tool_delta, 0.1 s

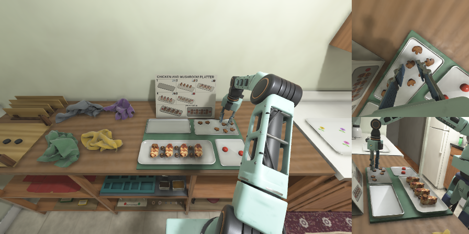R 323 637 646, 0 100 1, 76 0 -65, 40. Base. Camera 1569, 0 68 73, 100 0 0

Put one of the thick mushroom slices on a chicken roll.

R499500510 B500500500
